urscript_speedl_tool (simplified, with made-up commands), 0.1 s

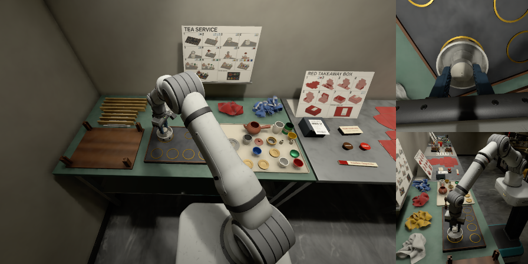R -198 722 605, 1 100 -1, -37 0 -93, 36. Base. Camera 806, 0 78 63, 100 0 0

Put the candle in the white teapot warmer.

speedl(in_tool([0.000, 0.000, 0.000, 0.00, 0.00, 0.00]), a=5)
rq_move(190)
set_base([0.000, 0.000, 0.00])
